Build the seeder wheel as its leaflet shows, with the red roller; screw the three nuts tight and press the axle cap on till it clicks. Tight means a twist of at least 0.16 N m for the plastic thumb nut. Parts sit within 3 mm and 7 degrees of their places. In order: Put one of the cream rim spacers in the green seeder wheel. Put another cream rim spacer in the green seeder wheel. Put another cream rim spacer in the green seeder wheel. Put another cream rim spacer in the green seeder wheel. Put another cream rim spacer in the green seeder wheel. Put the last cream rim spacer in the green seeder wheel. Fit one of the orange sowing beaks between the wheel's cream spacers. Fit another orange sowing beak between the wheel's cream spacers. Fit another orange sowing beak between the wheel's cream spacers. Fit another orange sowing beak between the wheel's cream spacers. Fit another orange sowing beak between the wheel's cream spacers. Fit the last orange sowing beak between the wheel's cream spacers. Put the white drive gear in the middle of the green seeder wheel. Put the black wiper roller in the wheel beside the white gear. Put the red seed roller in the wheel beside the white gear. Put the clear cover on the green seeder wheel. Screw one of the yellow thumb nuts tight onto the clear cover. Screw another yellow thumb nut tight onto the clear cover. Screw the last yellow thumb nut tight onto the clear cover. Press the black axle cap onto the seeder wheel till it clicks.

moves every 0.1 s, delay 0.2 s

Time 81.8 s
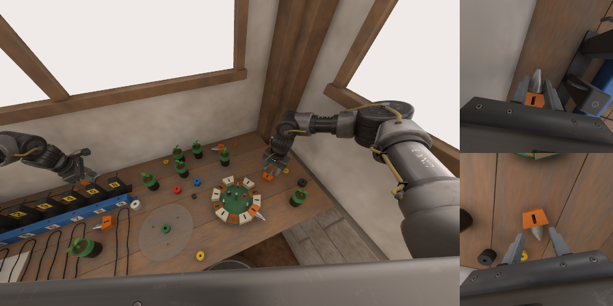C549 R551660358500600500421500562050e596562329 L340654347506598521549515414029e351556281 E497550

L501451500500504500500
L504456497498507500500
L512468493494514500500
L521479488490520499500
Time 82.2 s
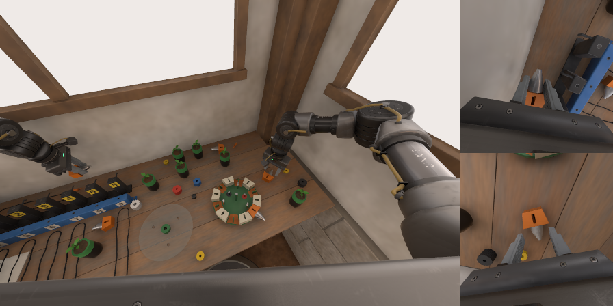C549 R551660358500600500421500562050e596562329 L340636347506597523547517413029e347548275 E497550

L530486485487524498500
L539489481488528497500
L551494476492533498500e503488504
L559497472496536499500
